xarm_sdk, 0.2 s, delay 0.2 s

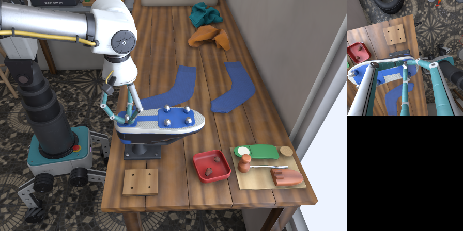R 374 -456 172, 0 0 -100, -62 79 0, 11, tips 0 -11 198, 10 6 198, -11 7 198. Base. Camera 384 -1011 710, 16 70 -70, 98 -21 1
arm.set_servo_cartesian([373.5, -455.8, 172.1, 179.9, 0.0, -141.9])
arm.set_gripper_position(54)
arm.move_thumb(0.0, -11.4, 198.4)
arm.move_index(10.4, 5.7, 198.4)
arm.move_middle(-10.9, 6.5, 198.1)
base.move(0.0, 0.0, 0.0)

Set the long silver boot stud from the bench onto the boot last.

arm.set_servo_cartesian([373.3, -455.1, 172.7, 179.9, -0.1, -200.7])
arm.set_gripper_position(53)
arm.move_thumb(0.0, 6.1, 192.1)
arm.move_index(-13.6, -6.3, 187.4)
arm.move_middle(11.5, -7.2, 187.1)
base.move(0.0, 0.1, 0.0)
